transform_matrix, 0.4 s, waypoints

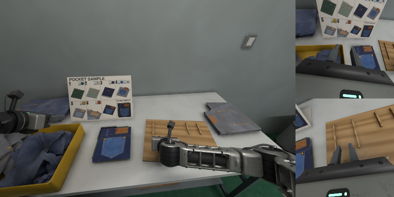R 451 -150 882, 72 -17 -67, -22 -97 0, 24. L 539 310 1026, 74 -27 -61, -34 -94 0, 36. Base. Camera 127 -16 1361, 81 -15 -57, -18 -98 0
right matrix: 0.653 -0.223 0.724 0.451 -0.150 -0.975 -0.165 -0.150 0.742 0.000 -0.670 0.882; gripper: 0.024
left matrix: 0.575 -0.341 0.744 0.539 -0.210 -0.940 -0.269 0.310 0.791 -0.002 -0.612 1.026; gripper: 0.036
base: 0.000 0.000 0.000

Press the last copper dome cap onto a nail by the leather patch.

right matrix: 0.540 -0.591 0.599 0.376 -0.396 -0.807 -0.439 -0.276 0.743 0.000 -0.670 0.881
left matrix: 0.575 -0.341 0.744 0.539 -0.211 -0.940 -0.268 0.310 0.791 -0.002 -0.612 1.026
